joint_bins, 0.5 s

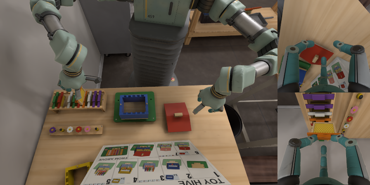R joints 112 32 -115 86 -126 112 -151, 578 -285 192, 10 -37 -92, 96 -22 19, 34, tips 0 -28 147, 24 16 147, -17 10 144. L joints 79 52 -74 104 -137 122 87, 488 288 104, 0 0 -100, 21 98 0, 59, tips 0 38 146, 33 -19 147, -33 -19 147. Torso joints 320. Base. Camera 779 73 705, -44 -14 -89, -24 97 -3

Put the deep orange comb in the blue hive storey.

123 79 141 121 136 141 161 35 128 128 128 128 127 127 128 128 128 128 128 128 128 128 128 128 108 128 128 128 128 128 128 128 128 128 128 128 128 128
